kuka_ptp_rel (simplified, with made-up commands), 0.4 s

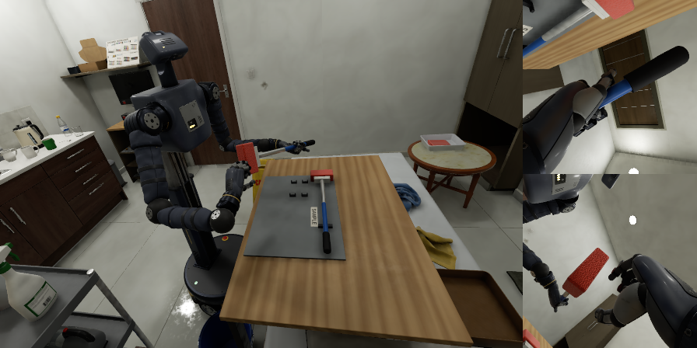R joints 17 29 4 84 137 -94 -102, 467 -210 1152, 23 93 -27, -38 34 86, 37, tips 15 11 124, 16 82 125, 6 44 74, -10 40 66, -21 39 60. L joints -4 12 -14 109 128 21 84, 577 227 1093, 77 24 58, -63 31 71, 0, tips 64 -97 78, 22 -39 61, 6 -39 53, -12 -37 47, -28 -40 61. Torso joints 838. Base. Camera 839 -858 1583, -38 77 -51, 92 36 -14

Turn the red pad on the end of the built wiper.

R: PTP_REL {A1 6.89, A2 3.21, A3 -4.13, A4 0.18, A5 -3.95, A6 -12.43, A7 -23.28}
R: GRIP(37.2)
L: PTP_REL {A1 -0.05, A2 0.00, A3 -0.06, A4 0.14, A5 -0.01, A6 0.10, A7 -0.07}
